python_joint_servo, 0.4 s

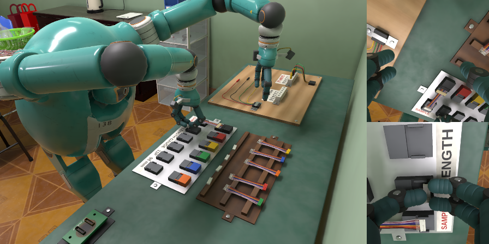R joints 131 15 -91 96 99 -72 -78, 339 149 17, 2 -1 -100, -100 -8 -2, 1, tips 0 -10 129, 12 8 130, -12 8 130. L joints 124 86 -91 99 -74 86 -21, 519 328 128, 0 -1 -100, 53 -85 1, 79, tips 0 49 145, 12 -48 146, -12 -48 146. Torso joints 382. Base. Camera 804 -480 532, -52 67 -54, 81 59 -4
right.servo_j([2.278, 0.259, -1.595, 1.683, 1.735, -1.259, -1.354])
right.gripper.move(0.001)
right.move_thumb(0.000, -0.010, 0.129)
right.move_index(0.012, 0.008, 0.130)
right.move_middle(-0.012, 0.008, 0.130)
left.servo_j([2.163, 1.509, -1.595, 1.723, -1.285, 1.502, -0.364])
left.gripper.move(0.079)
left.move_thumb(0.000, 0.049, 0.145)
left.move_index(0.012, -0.048, 0.146)
left.move_middle(-0.012, -0.048, 0.146)
torso.move(0.382)
base.move(0.000, 0.000, 0.000)

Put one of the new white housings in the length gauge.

right.servo_j([2.273, 0.256, -1.597, 1.679, 1.733, -1.258, -1.357])
right.gripper.move(0.000)
right.move_thumb(0.000, -0.009, 0.128)
right.move_index(0.012, 0.006, 0.130)
right.move_middle(-0.012, 0.006, 0.129)
